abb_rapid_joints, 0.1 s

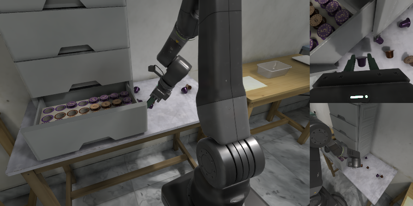R joints 8 31 102 52 41 88, 500 12 67, 35 47 -81, 72 -68 -8, 37. Torso joints 324. Base. Camera -117 287 536, 74 -37 -57, -45 -89 -1
MoveAbsJ [8.2,30.9,102.4,52.1,40.5,87.7], vmax, fine, tool0;
g_MoveTo 36.5;
Set_torso [324.4];
Set_base [0.0,0.0,0.0];

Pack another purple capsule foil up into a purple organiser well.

MoveAbsJ [15.4,28.6,103.3,49.1,45.8,80.7], vmax, fine, tool0;
g_MoveTo 34.4;
Set_base [0.0,0.2,0.0];
